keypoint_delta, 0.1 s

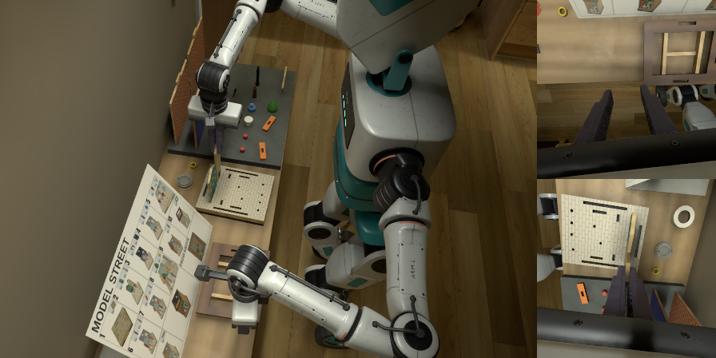R -79 1060 843, 0 100 -1, -98 0 20, 5. L 10 1049 365, 0 100 0, 3 0 100, 45. Base. Camera 1207, 5 82 57, 100 -6 0

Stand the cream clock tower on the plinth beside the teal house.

R500500500515500497485500503 L500500500 B500500500
